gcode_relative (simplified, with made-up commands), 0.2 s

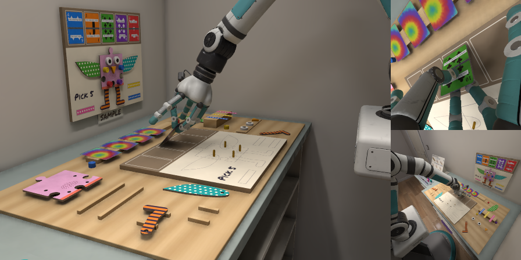R 627 34 77, 42 17 -89, -91 0 -42, 1, tips 0 -6 146, 101 -33 139, 6 7 147, -7 8 147, -101 -33 138. Base. Camera 171 903 336, 40 -88 -27, -91 -42 0

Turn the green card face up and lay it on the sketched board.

G91 G1 X-8.6 Y-0.6 Z-9.1 A0.0 B0.1 C-0.2 S0.3
